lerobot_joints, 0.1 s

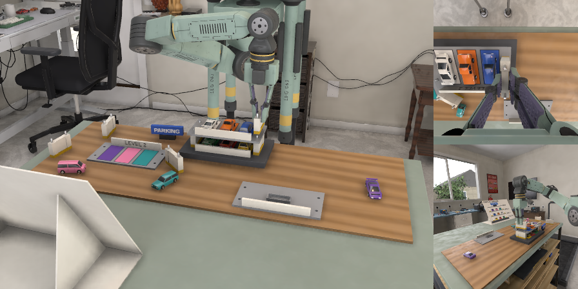R joints 47 109 -65 126 -59 98 -95, 536 126 140, 0 0 -100, 0 100 0, 13. Torso joints 619. Base. Camera 1725 356 646, -86 -26 -45, -28 96 -1
{"j1.pos": 47.2, "j2.pos": 109.2, "j3.pos": -64.5, "j4.pos": 126.2, "j5.pos": -59.5, "j6.pos": 97.9, "j7.pos": -94.6, "grip.pos": 11, "t1.pos": 619.0, "forward.pos": 0.0, "left.pos": 0.0, "turn_left.pos": 0.0}

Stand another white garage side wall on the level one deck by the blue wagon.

{"j1.pos": 47.2, "j2.pos": 108.8, "j3.pos": -65.2, "j4.pos": 126.7, "j5.pos": -60.1, "j6.pos": 97.5, "j7.pos": -94.5, "grip.pos": 7, "t1.pos": 619.0, "forward.pos": -0.1, "left.pos": -0.1, "turn_left.pos": 0.0}
